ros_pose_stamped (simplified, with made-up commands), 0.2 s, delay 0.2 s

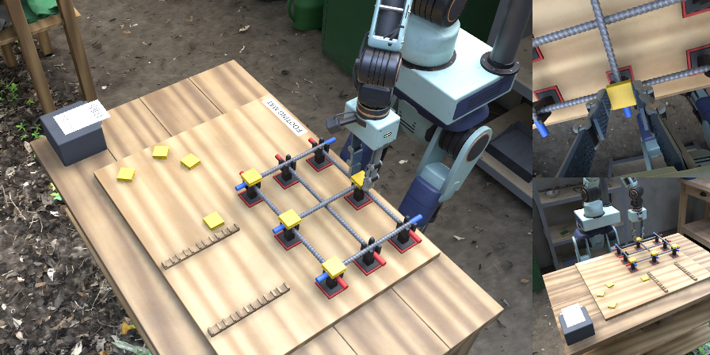R 355 164 951, 0 1 -100, -1 -100 -1, 33. Base. Camera 1027 765 1893, -39 -55 -73, -82 57 0
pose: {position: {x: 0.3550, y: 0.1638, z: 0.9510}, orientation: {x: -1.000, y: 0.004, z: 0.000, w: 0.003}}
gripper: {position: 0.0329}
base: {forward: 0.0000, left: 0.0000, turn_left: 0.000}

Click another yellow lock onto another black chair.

pose: {position: {x: 0.3550, y: 0.1638, z: 0.9498}, orientation: {x: -1.000, y: 0.004, z: 0.000, w: 0.003}}
gripper: {position: 0.0481}
